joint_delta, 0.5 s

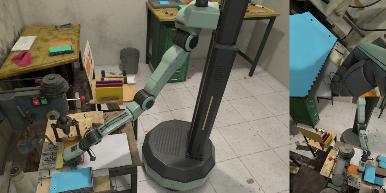R joints -50 36 43 -31 -45 38, 599 520 474, 14 -5 -99, 90 43 11, 0, tips 21 45 147, 22 63 149, 8 54 76, -14 52 67. Torso joints 379. Base. Camera 60 1142 1561, 16 -77 -62, -97 -23 3

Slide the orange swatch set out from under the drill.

R455354746510389513501t500509496i501491497m500500500r500500500
